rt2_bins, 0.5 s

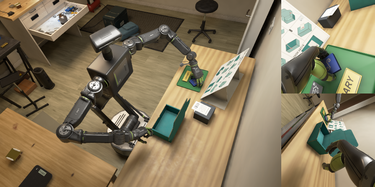R 436 -288 990, 52 10 -85, 14 97 20, 41, tips 15 19 125, 24 75 126, 6 76 125, -10 40 67, -21 40 60. L 531 366 879, 0 -2 -100, -82 58 -1, 75, tips 15 -3 124, 21 -93 126, 4 -92 126, -12 -91 121, -26 -84 110. Base. Camera 751 -705 2138, -36 49 -79, 87 47 -11

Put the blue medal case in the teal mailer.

0 128 128 128 128 128 128 145 128 128 128 128 128 128 128 128 128 128 128 128 128 128 128 128 128 128 128 128 128 84 127 128 128 128 132 128 128 132 127 127 129 128 128 125 128 128 128 128
